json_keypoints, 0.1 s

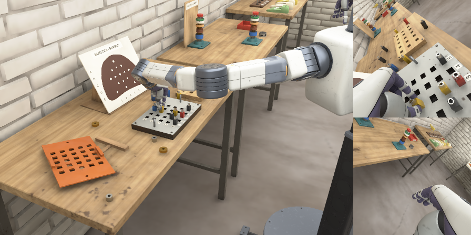R 398 -340 328, 0 0 -100, 88 -48 0, 96, tips 15 -12 123, 21 106 124, 4 106 125, -13 107 122, -28 104 102. L 445 570 55, 3 -2 -100, -62 78 -3, 3, tips 15 -34 125, 16 -58 126, 7 -45 63, -10 -43 56, -22 -42 51. Base. Camera -732 1107 726, 77 -40 -49, -46 -89 0
{"right": {"points": [397.6, -340.4, 447.5, 346.9, -312.8, 327.4, 448.9, -368.0, 327.7], "thumb": [14.9, -12.0, 123.1], "index": [21.1, 105.6, 124.2], "middle": [3.9, 106.3, 125.3], "ring": [-12.5, 106.7, 121.6], "little": [-28.1, 104.4, 102.2]}, "left": {"points": [441.8, 573.3, 174.4, 437.8, 579.3, 54.1, 452.1, 561.5, 54.9], "thumb": [15.4, -34.0, 124.7], "index": [16.2, -58.1, 126.3], "middle": [6.8, -45.4, 62.9], "ring": [-10.4, -43.1, 55.7], "little": [-21.9, -41.6, 51.0]}, "base": [0.0, 0.0, 0.000]}

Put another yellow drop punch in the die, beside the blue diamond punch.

{"right": {"points": [397.3, -340.3, 447.5, 346.6, -312.8, 327.4, 448.6, -368.0, 327.7]}, "left": {"points": [441.8, 573.1, 168.8, 438.7, 578.0, 48.5, 451.2, 562.4, 49.2], "thumb": [16.9, -44.1, 121.6], "index": [17.7, -46.9, 123.0], "middle": [6.8, -44.6, 63.2], "ring": [-10.7, -43.4, 55.5], "little": [-21.5, -41.5, 51.0]}, "base": [0.1, 0.1, 0.000]}
